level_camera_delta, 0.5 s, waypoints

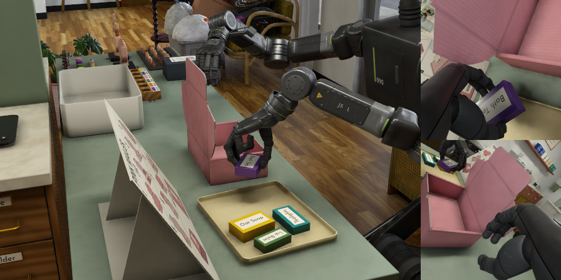R -4 465 1548, -11 93 -36, -26 -37 -89, 25, tips 15 27 124, 24 66 126, 6 67 125, -10 40 67, -21 39 59. L 78 536 1126, -5 99 -14, 94 0 -34, 47, tips 15 -16 124, 23 -78 125, 6 -78 125, -10 -42 56, -22 -41 51. Base. Camera 636, -1 39 92, 100 3 0

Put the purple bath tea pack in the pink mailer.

R499501501500500500501t500500500i500500500m500500500r500500500l500500500 L453492694499442500485t500488498i500505499m500505499r499499499l500499500 B500500500
